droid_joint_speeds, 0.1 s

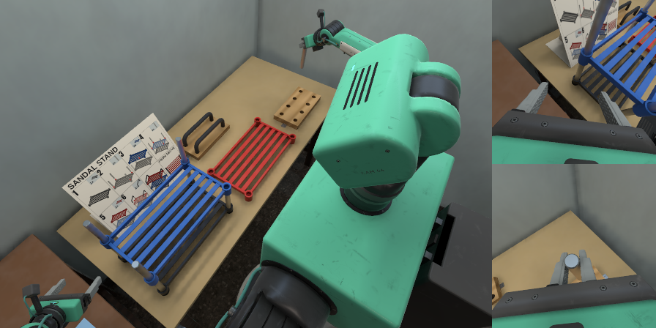R joints -20 75 23 78 -118 41 17, 543 -842 334, 67 -36 -65, -47 -88 0, 19. L joints 9 65 -19 98 -78 48 -52, 573 404 233, 46 -60 -65, -78 -62 1, 90. Torso joints 720. Base. Camera 83 291 1074, 33 -47 -82, -82 -57 0

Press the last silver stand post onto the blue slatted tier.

[-0.29, -0.24, 0.39, 0.54, 0.31, 0.15, -0.69, 1.00, 0.01, 0.00, 0.00, 0.00, -0.01, 0.00, 0.00, 0.19, 0.001, 0.000, 0.000, 0.00]
